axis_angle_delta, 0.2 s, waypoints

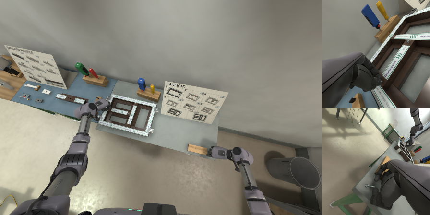R 243 -369 13, 11 -1 -99, 3 100 0, 8, tips 15 30 108, 22 62 110, 5 43 74, -11 40 66, -27 38 59. L 513 443 77, 9 5 -99, -87 49 -5, 0, tips 15 -40 124, 21 -52 125, 5 -53 125, -12 -41 61, -27 -39 55. Base. Camera 216 4 944, 36 3 -93, 8 -100 0

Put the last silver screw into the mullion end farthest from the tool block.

right position: 0.1 0.1 -0.5; rotation: 0.10 -0.99 0.06 0.6; gripper: 0.8; thumb: 0.0 0.0 0.0; index: 0.0 0.0 0.0; middle: 0.0 0.0 0.0; ring: 0.0 0.0 0.0; little: 0.0 0.0 0.0
left position: 0.1 0.0 -0.2; thumb: 0.0 -0.2 -0.1; index: 0.0 0.2 -0.1; middle: 0.0 0.1 -0.1; ring: 0.0 0.0 0.0; little: 0.0 0.0 0.0
